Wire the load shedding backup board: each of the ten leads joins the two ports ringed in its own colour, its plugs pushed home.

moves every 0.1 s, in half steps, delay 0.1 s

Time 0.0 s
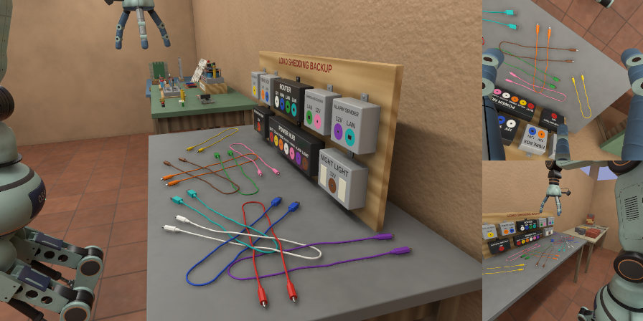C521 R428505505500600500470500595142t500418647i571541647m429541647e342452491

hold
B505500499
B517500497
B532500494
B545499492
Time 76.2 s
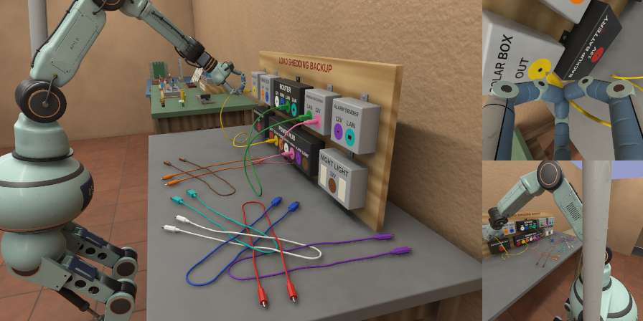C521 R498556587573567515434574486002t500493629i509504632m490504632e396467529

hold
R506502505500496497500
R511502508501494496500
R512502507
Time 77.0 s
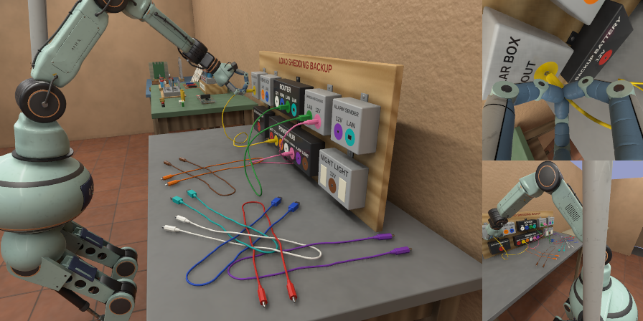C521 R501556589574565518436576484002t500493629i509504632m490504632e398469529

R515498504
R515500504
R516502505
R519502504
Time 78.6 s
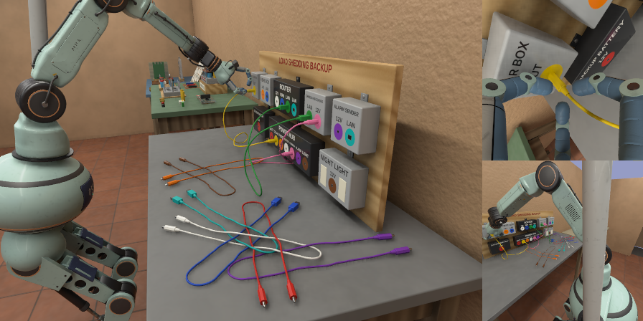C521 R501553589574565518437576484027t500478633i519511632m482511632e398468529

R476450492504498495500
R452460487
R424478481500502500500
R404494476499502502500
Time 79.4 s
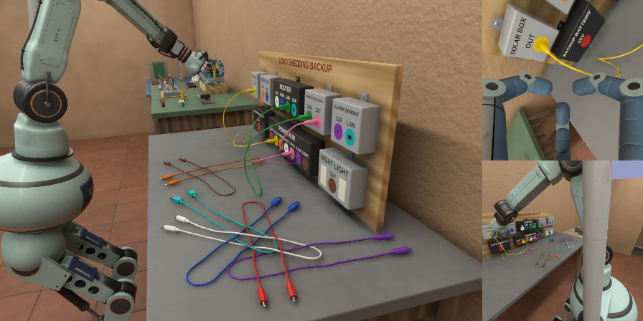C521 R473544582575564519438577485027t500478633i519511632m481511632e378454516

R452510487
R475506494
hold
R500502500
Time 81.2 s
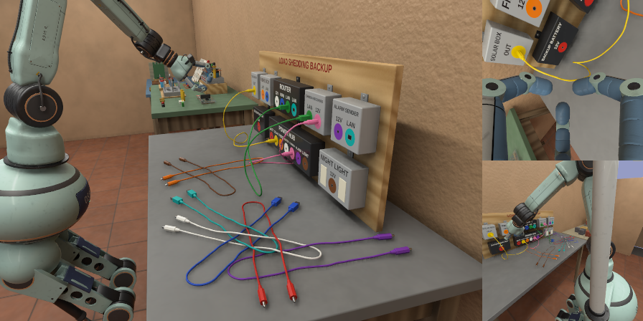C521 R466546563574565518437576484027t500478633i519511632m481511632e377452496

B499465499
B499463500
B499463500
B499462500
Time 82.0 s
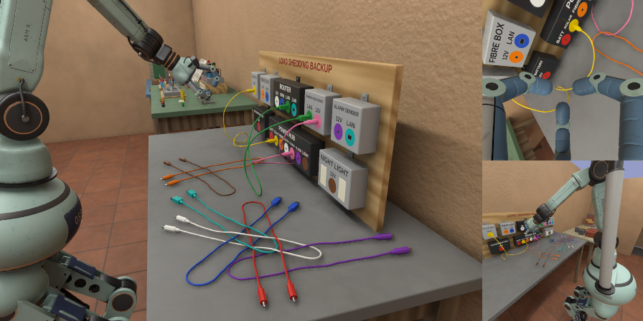C521 R474546532574565518437576484027t500478633i519511632m481511632e385452465

B499466499
B499468500
B499470500
B499472500
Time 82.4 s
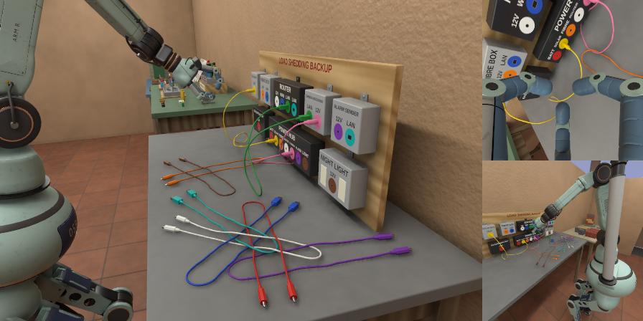C521 R477546517574565518437576484027t500478633i519511632m481511632e388452450

B499475500
B499478500
B499482500
B500486500
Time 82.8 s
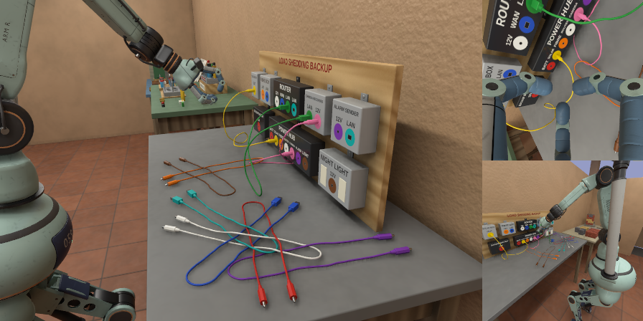C521 R480546506574565518437576485027t500478633i519511632m481511632e391452439

B500490500
B500494500
hold
hold
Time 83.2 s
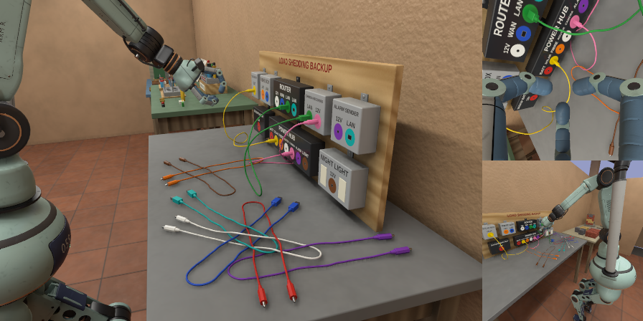C521 R481546501574565518437576485027t500478633i519511632m481511632e392452435

hold
R500504500
R498518499e500516500
R500534500e501534498
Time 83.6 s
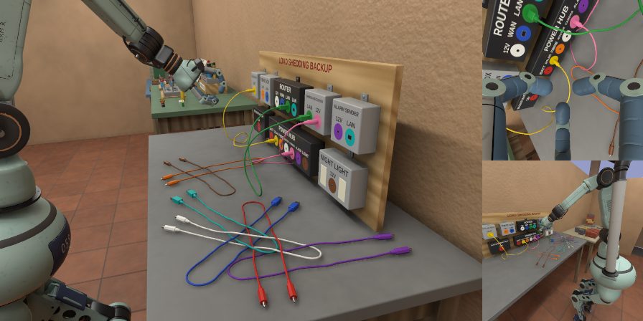C521 R481547501574565518437576485027t500478633i519510632m481511632e392453435

R500544500e503544500
R500546500e503542500
R500542500e503540500
R502528501e499534494
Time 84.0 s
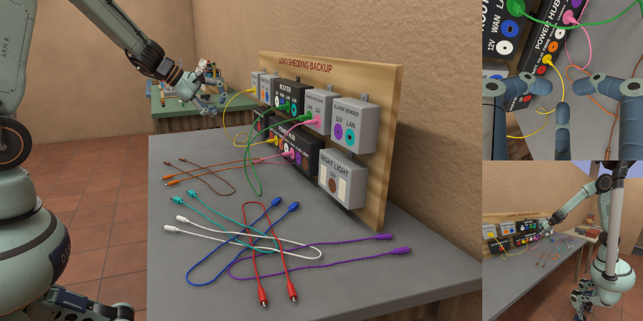C521 R481555501574565518437576484027t500478633i519511632m481511632e393460435

hold
hold
R500498500
hold
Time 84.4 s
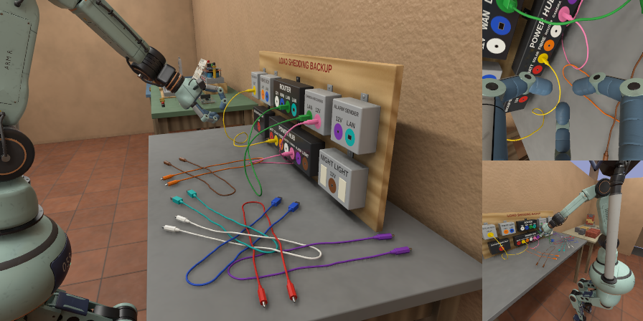C521 R481559501574565518437576485027t500478633i519510632m481511632e392465434

hold
R497504498497490500500
R494508498493478502500
R492510497490468503500
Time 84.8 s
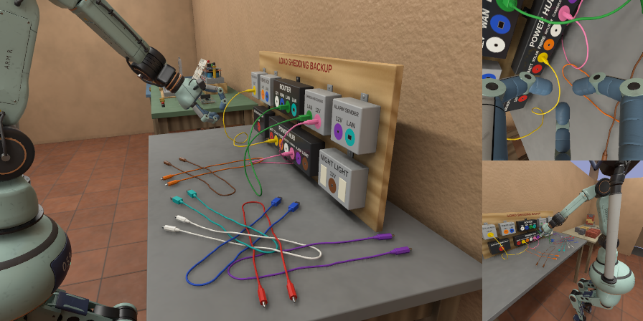C521 R480559501573566521438576480027t500478633i519511632m481511632e392464433

R491512496490462503500
R486514495488454503500
R486516495488448503500
R485518494488446503500
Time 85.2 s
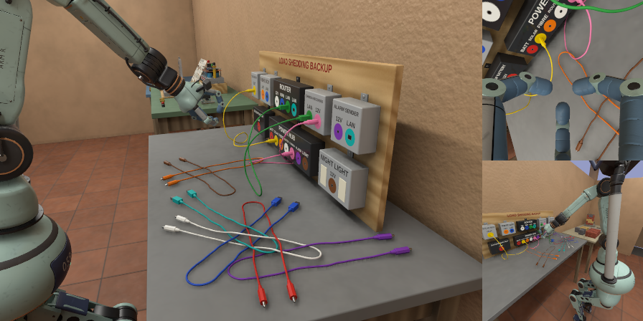C521 R478562501564569534444572459027t500478633i519510632m481511632e391463430

R485518494488446503500
R485518494489446502500
R486518492489446502500
R485518494489446502500
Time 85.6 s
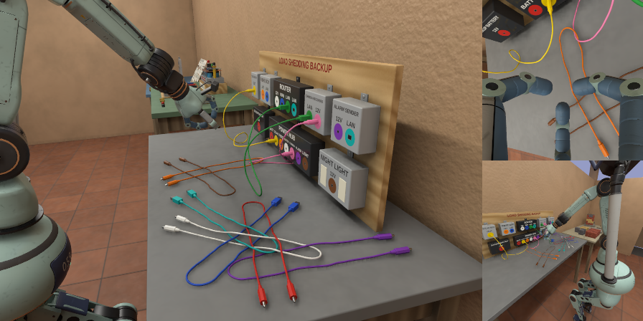C521 R474566500545574550466566434027t500478633i519510632m481511632e391463429

R485518494490446500500
R485518494490446500500
R485520494490446500500
R485518494491446498500
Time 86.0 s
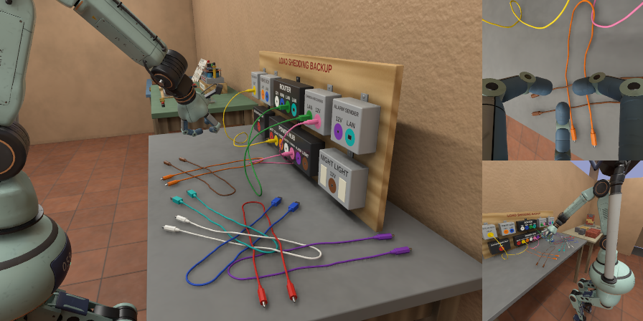C521 R470570499523578558496560420027t500478633i519510632m481511632e396465430

R485518494493446500500
R483520492493444500500
R486520492493446500500
R484520491494446501500
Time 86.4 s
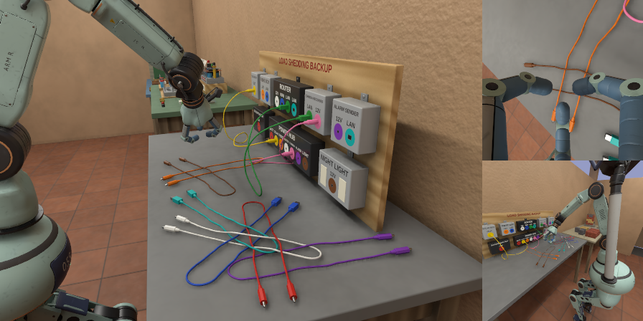C521 R465575497496582557535555424027t500478633i519510632m481511632e406470433

R483522490493446502500
R483522490493446502500
R482520491495446504500
R482520491495446504500
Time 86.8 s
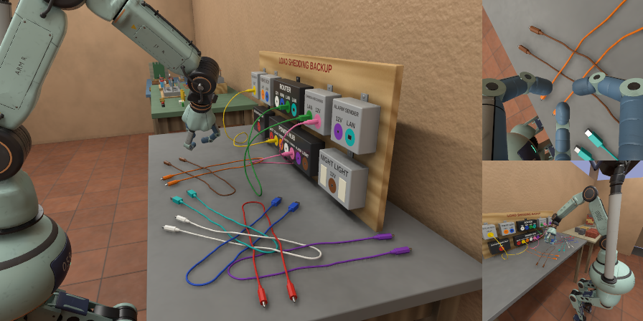C521 R461579494475584548560552439027t500478633i519510632m481511632e412474436

R482520491495444504500
R483518492495444504500
R486518495493446502500
R486518495493444502500
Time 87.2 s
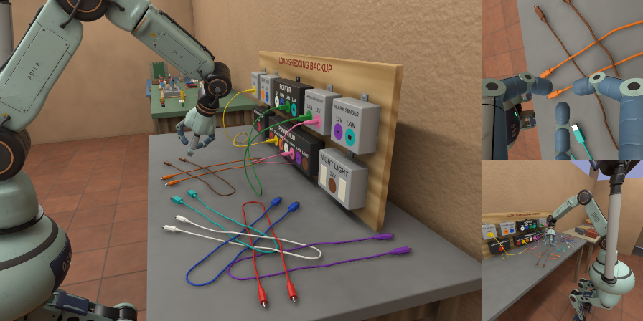C521 R457583492457585531578552466027t500478633i519510632m481511632e419480441

R489518494495444504500
R492516497495446504500
R495516496495446504500
R497518498495446504500
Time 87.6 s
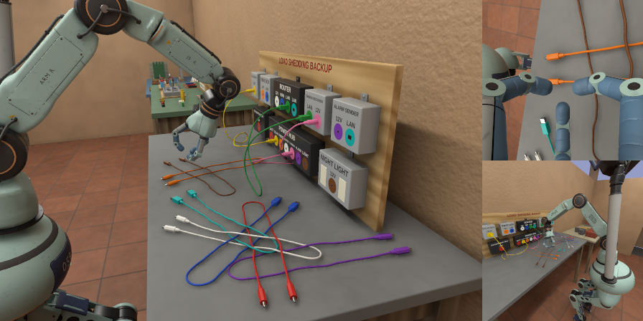C521 R454587490447584506585553499027t500478633i519510632m481511632e424486448

R498518499494446505500
R498516499492450507500
R497518498494454508500
R494522495494460508500
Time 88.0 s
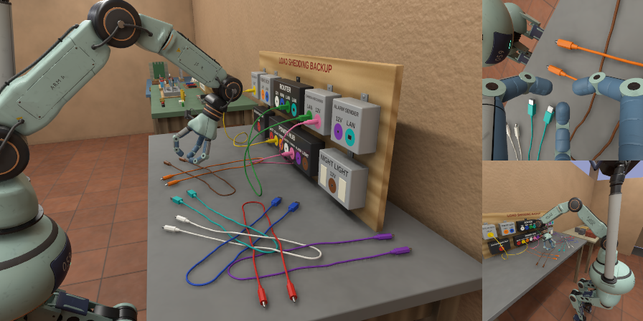C521 R453591489446581478574558533027t500478633i519510632m481511632e428495458

R490524493491470508500
R484528491492480511500
R481530488493490510500
R487520490
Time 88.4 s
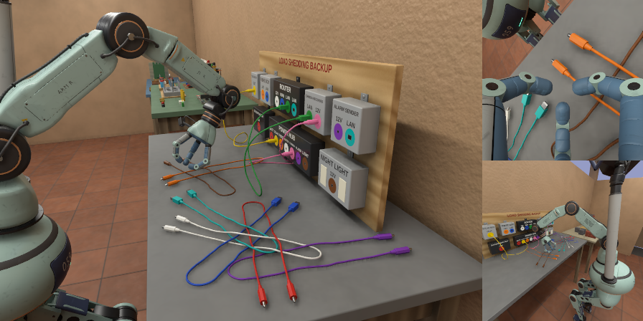C521 R451595487447576464563565543027t500478633i519510632m481511632e429499462

R495506496499500502500
hold
hold
R488508496
